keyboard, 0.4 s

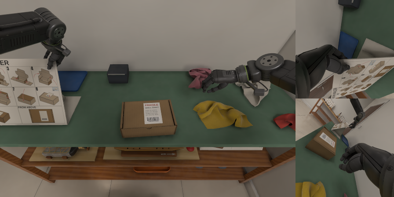R 248 376 413, -30 93 20, -93 -34 16, 8, tips 13 29 104, 20 50 105, 5 50 105, -8 33 56, -18 33 50. L -408 313 489, -62 72 -32, 0 -41 -91, 0, tips 12 -31 104, 19 -41 104, 3 -43 104, -11 -43 102, -24 -44 92. Base. Head 0 46. Camera 547, 0 72 70, 100 0 0

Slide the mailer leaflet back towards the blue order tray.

L> d45 w5 q1 little 1 0 0
